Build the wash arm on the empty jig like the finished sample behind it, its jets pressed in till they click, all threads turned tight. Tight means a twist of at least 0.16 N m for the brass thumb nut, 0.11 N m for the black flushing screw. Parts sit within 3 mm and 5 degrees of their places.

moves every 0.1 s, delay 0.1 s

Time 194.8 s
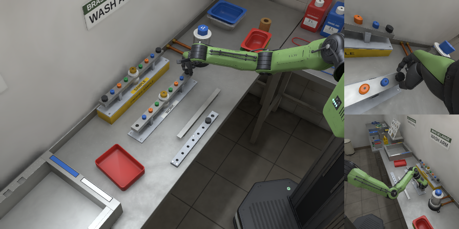C551 R524773538500600500482500598012t501528624i530564625m506545567r490542559e603732508

Rt511514499i492485496
Rt513509499i492488496
Rt512507499r500499501
Rt513508499i494490496m500500501
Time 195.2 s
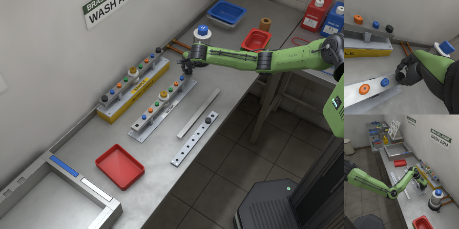C551 R524773538500600500482500598001t502535624i529557625m506545568r490542560e603732508

Rt513510497i494490495
Rt513511497i493490495
Rt513512496i493489495
Rt512513496i493488495
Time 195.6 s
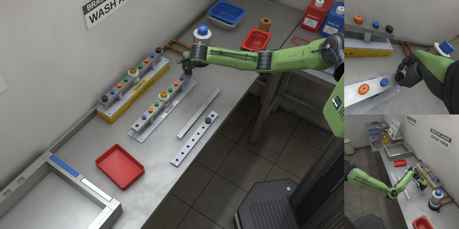C551 R524773538500600500482500598007t506531625i526560625m506545569r490541561e603732508

Rt512515495i495486495
Ri496485495
Rt504500499i497501500
Rt501498499i498503500
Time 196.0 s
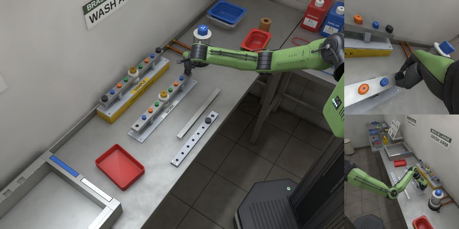C551 R524773538500600500482500598012t516527625i517564626m506545569r490541561e603732508

Rt500496499i499505500
Rt498497500i501504500
Rt492499500i507502500
Rt486503500i514497500
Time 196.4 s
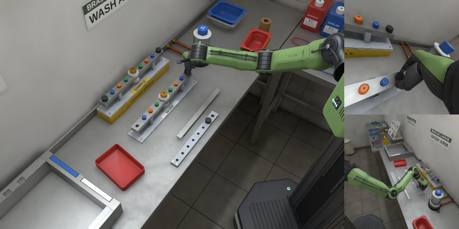C551 R524773538500600500482500598018t516524624i515568626m506545569r490541561e603732508

Rt484508500i516493500
Rt489509500i510491499r500500501
Rt499511499i501490498
Rt508514499i493486497
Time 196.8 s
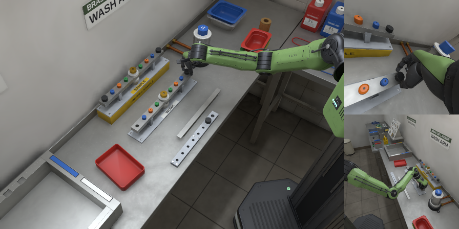C551 R524773538500600500482500598010t499529625i532563626m506545569r490541561e603732508

Rt512514498i491485496
Rt513509499i493489496
hold
Rt514509498i494489495
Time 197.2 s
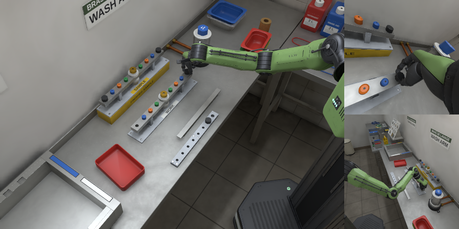C551 R524773538500600500482500598003t501534624i529558626m506545569r490541562e603732508

Rt514511497i493489495
Rt514511496i492488494
Rt513513496i492488495
Rt513515495i494486495
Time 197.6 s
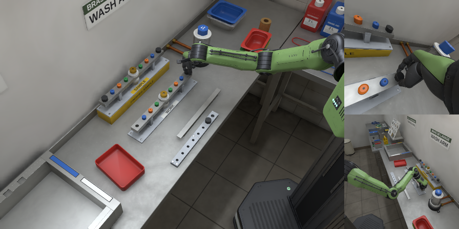C551 R524773538500600500482500598009t507530625i525562626m506545569r490541562e603732508

Ri496486495
Rt509517495
Rt503499500i498502500
Rt502496499i499505500
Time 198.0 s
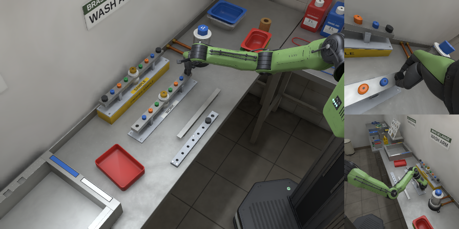C551 R524773538500600500482500598012t516527625i516564625m506545569r490541562e603732508

Rt500496500i499505500
Rt495498500i504503500
Rt487501500i511499500
Rt484506500i516494500
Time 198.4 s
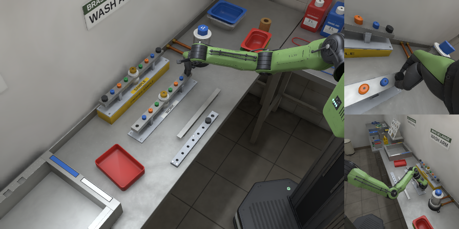C551 R524773538500600500482500598019t516523625i516569626m506545569r490541562e603732508

Rt486508500i513492500
Rt496510500i505491499
Rt505513499i496488497
Rt512515498i492485496
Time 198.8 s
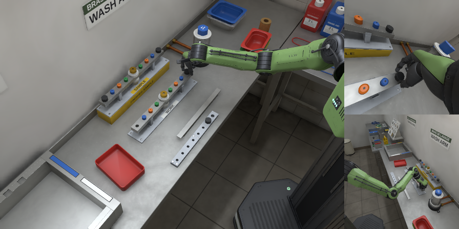C551 R524773538500600500482500598008t499530625i532561626m506545569r490541562e603732508

Rt513509499i492488496
hold
Rt513509498i493489495
Rt513511497i493489495
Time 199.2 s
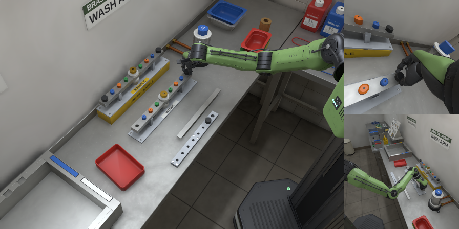C551 R524773538500600500482500598005t503532625i529559626m506545569r490541562e603732508

Rt513512496i493488495
Rt513513496i493488495
Rt513515495i494487495
Ri495486495
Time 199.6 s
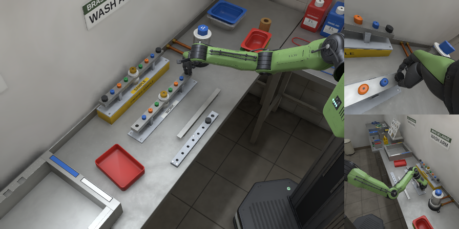C551 R524773538500600500482500598010t508528625i523562626m506545569r490541562e603732508

Rt510517495
Rt504500499i497501500
Rt502498499i498504500
Rt501496499i498505499
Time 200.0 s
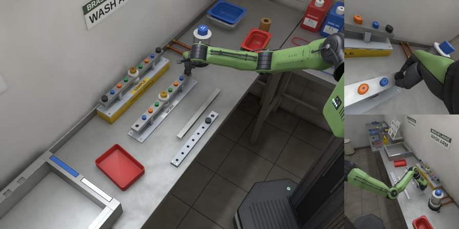C551 R524773538500600500482500598013t516526625i516564626m506545569r490541562e603732508

Rt498497499i502504499
Rt491500500i509501500
Rt484504500i514496500
Rt484508500i515492500
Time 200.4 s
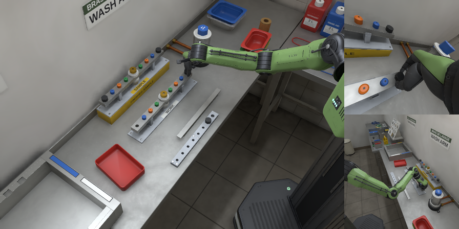C551 R524773538500600500482500598019t514523624i518569625m506545569r490541562e603732508

Rt491509500i508491500
Rt502512500i500489499
Rt510514499i493486496
Rt511514498i491486495
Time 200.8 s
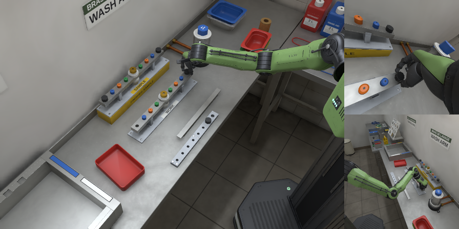C551 R524773538500600500482500598004t500533624i532559625m506545569r490541562e603732508

Rt513509499i493489496
Ri493489496
Rt514509498i493489495
Rt513510497i492489495
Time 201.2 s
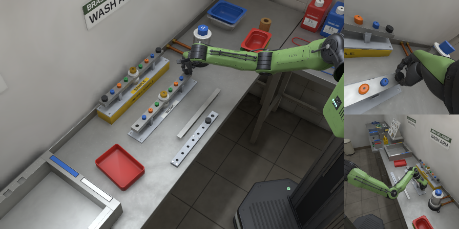C551 R524773538500600500482500598004t503533625i529559626m506545569r490541562e603732508

Rt513512496i492488494
Rt513514495i493487494
Rt513515495i495486495
Ri496486495
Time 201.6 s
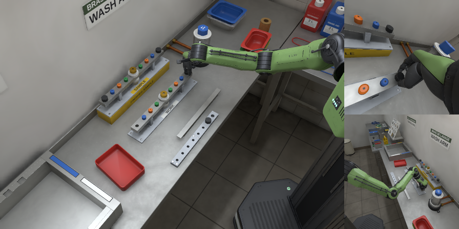C551 R524773538500600500482500598011t509528625i521563625m506545569r490541562e603732508

Rt509517495
Rt503499500i498502500
Rt501496499i499505500
Rt499496499i500505500
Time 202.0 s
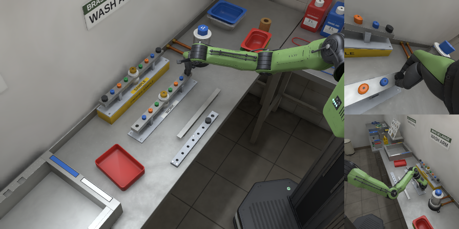C551 R524773538500600500482500598013t517527625i515564625m506545569r490541562e603732508

R500500500t493498500i506503500
Rt486502500i513498500
Rt483507500i516493500
Rt488509500i512492500
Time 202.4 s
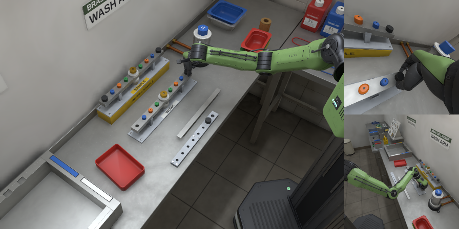C551 R524773538500600500482500598018t510523625i521568626m506545569r490541562e603732508

Rt498510500i503490499
Rt507513499i495487497
R500500500t512515498i491485495
Rt513509499i493489496
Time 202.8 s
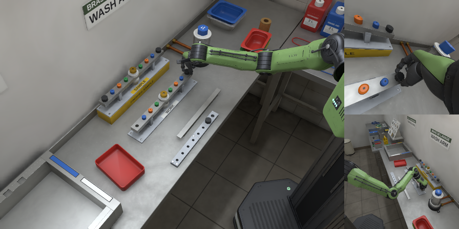C551 R524773538500600500482500598003t501534625i531558625m506545569r490541562e603732508

Ri493489496
Rt513509498i493489495
Rt513510497i492489495
Rt513511496i492489494
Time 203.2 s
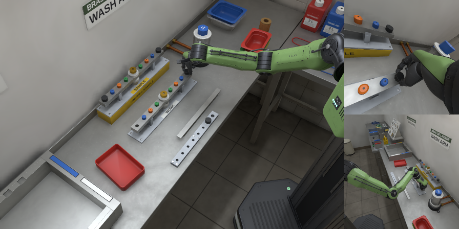C551 R524773538500600500482500598005t504532625i528559626m506545569r490541562e603732508

Rt514513496i493488495
Rt513515495i494487495
Rt512516495
hold
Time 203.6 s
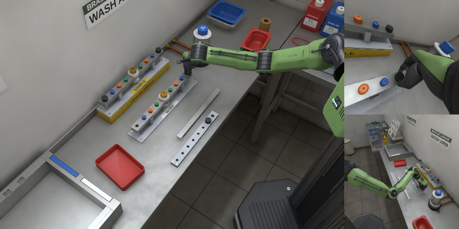C551 R524773538500600500482500598011t511527625i520563625m506545569r490541562e603732508

Rt503500499i497502500
Rt502497499i498505500
Rt501496500i498505500
Rt497498500i503503500
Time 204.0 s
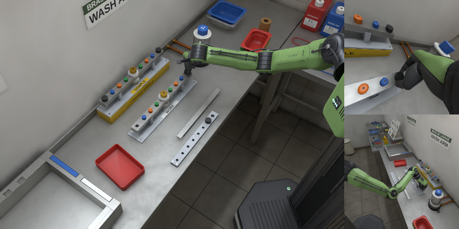C551 R524773538500600500482500598015t516525624i515565625m506545569r490541562e603732508

Rt489501500i510500500
Rt484506500i515495500
Rt485508500i514493500
Rt493509500i506491499
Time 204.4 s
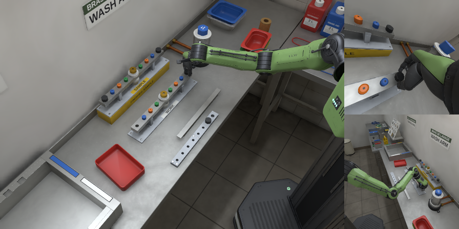C551 R524773538500600500482500598016t506525624i525567626m506545569r490541562e603732508

Rt504512499i498489498
Rt511515498i492485496
Rt514510499
Ri493489496
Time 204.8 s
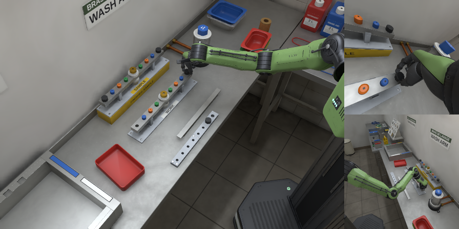C551 R524773538500600500482500598002t501534624i530558625m506545569r490541562e603732508

hold
Rt513510498i493489495
Rt513511496i492488494
Rt514512495i492488494
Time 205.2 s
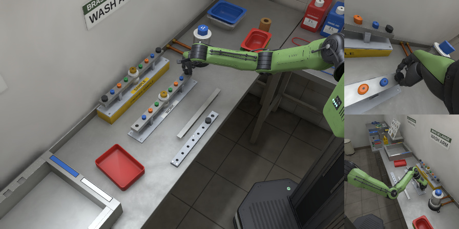C551 R524773538500600500482500598006t504532625i528560626m506545569r490541562e603732508

Rt513514495i493487495
Rt512516495i495486495
Rt510517495
Rt504501499i497501500
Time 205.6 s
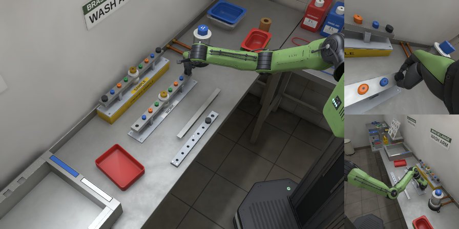C551 R524773538500600500482500598012t512527625i518563625m506545569r490541562e603732508

Rt503498499i499503500
Rt502496499i499505500
Rt499497500i501504500
Rt492499500i507502500
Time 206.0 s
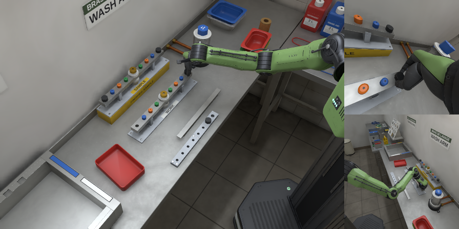C551 R524773538500600500482500598016t517524624i515566625m506545569r490541562e603732508

Rt485504500i513497500
Rt484508500i516493500
Rt489509500i510492500
Rt499511500i501490499
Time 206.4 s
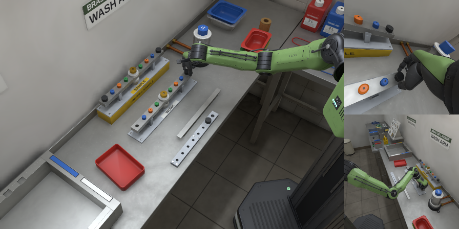C551 R524773538500600500482500598014t503526624i528566626m506545569r490541562e603732508

Rt508514499i493486497
Rt512515498i491485495
Rt513509499i493489496
Rt513508499
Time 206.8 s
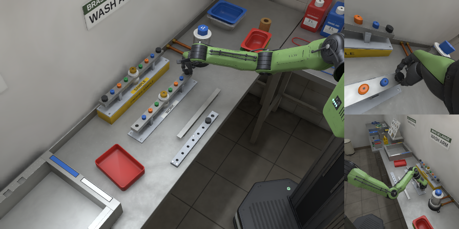C551 R524773538500600500482500598002t501534624i529558626m506545569r490541562e603732508

Rt514509498i494489495
Rt514511497i494489495
Rt514512496i493488494
Rt513513495i493487494
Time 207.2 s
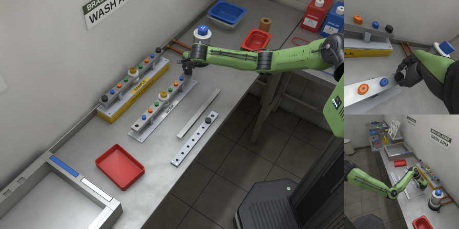C551 R524773538500600500482500598007t505531625i526561626m506545569r490541562e603732508

Rt513514495i494486494
Rt511516495i496485495
Rt509517495i498485495
Rt504500499i498502500
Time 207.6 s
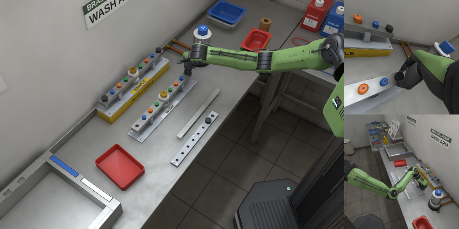C551 R524773538500600500482500598012t513527625i517563625m506545569r490541562e603732508

Rt502496500i499505500
Ri500505500
Rt495498500i504503500
Rt488502500i511499500
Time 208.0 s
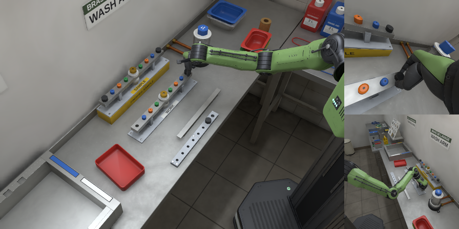C551 R524773538500600500482500598017t517524624i515567625m506545569r490541562e603732508

Rt483506500i515494500
Rt486508500i514492500
Rt495510499i505491499
Rt505513499i496488498
